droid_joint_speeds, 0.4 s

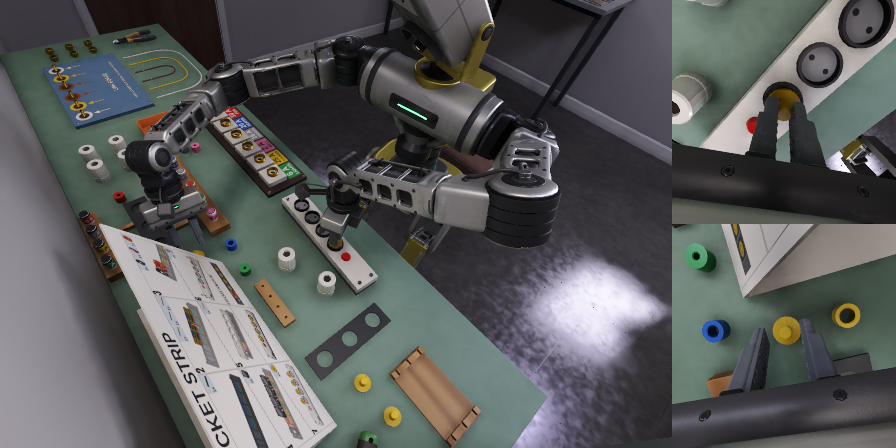R joints 75 41 -73 68 94 -79 -53, 567 -222 53, 9 36 -93, 97 -23 0, 30. L joints 109 13 -113 112 101 -66 20, 335 3 63, 0 -1 -100, -96 -29 0, 12. Torso joints 391. Base. Camera 720 251 696, -51 -34 -79, -64 76 9

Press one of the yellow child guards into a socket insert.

[0.00, 0.00, 0.00, 0.00, 0.00, 0.00, 0.00, 0.73, -0.03, -0.01, -0.02, 0.00, -0.04, 0.02, 0.01, 1.00, 0.000, 0.000, 0.000, 0.000]
